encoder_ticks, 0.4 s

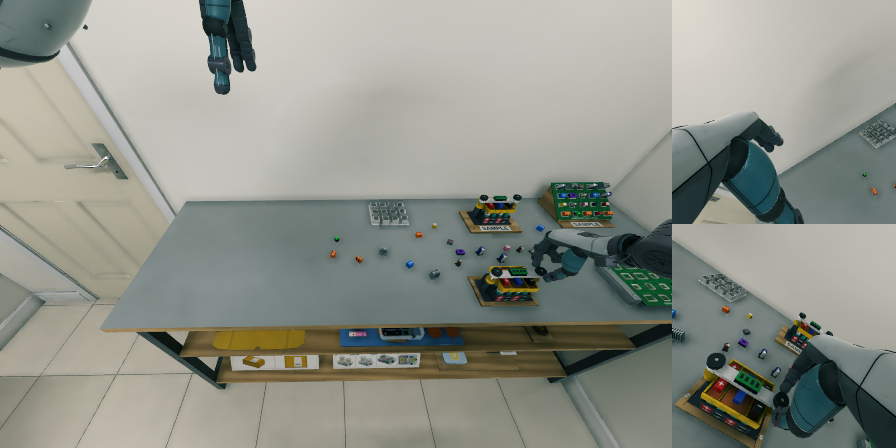R joints 57 97 -61 114 64 -32 35, 554 -565 113, 0 1 -100, 100 0 0, 12, tips 21 35 154, 24 81 155, 9 55 88. L joints 110 42 -50 113 69 -111 57, 656 159 553, 0 0 -100, -100 0 0, 119, tips 21 14 152, 30 -130 154, 6 -130 154. Torso joints 498. Base. Camera 186 -2 648, 72 -1 -70, -2 -100 0
2699,3155,1356,3350,2771,1679,2443,12,21,35,154,24,81,155,9,55,88,3303,2528,1477,3335,2832,784,2699,119,21,14,152,30,-130,154,6,-130,154,498,0,0,2048

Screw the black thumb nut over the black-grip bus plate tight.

2700,3154,1357,3350,2771,1678,2443,6,2,41,154,41,75,155,9,55,88,3303,2528,1477,3335,2832,784,2699,119,21,14,152,30,-130,154,6,-130,154,498,0,0,2048
